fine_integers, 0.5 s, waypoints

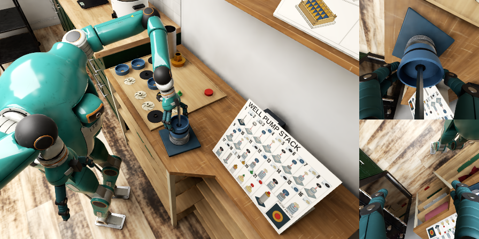R 254 -359 1135, 0 -1 -100, 0 100 -1, 126, tips 0 -75 146, 12 74 147, -12 74 147. L 477 70 926, 27 -21 -94, 59 81 -1, 80, tips 0 52 145, 12 -45 147, -12 -45 147. Base. Camera 558 -613 1730, -7 66 -75, 99 10 -1
25359,-35949,113525,41,31402,-94,12610,0,-7489,14559,1151,7363,14674,-1152,7363,14674,47680,6958,92583,8642,26689,-1637,8039,0,5223,14533,1152,-4525,14657,-1151,-4529,14655,0,0,0

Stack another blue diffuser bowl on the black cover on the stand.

25385,-35967,113509,-3,31409,-11,12610,0,-7487,14559,1152,7360,14675,-1151,7360,14675,47668,6979,92157,8633,26695,-1640,7873,0,5279,14534,1151,-4582,14709,-1152,-4587,14704,1,-10,-2
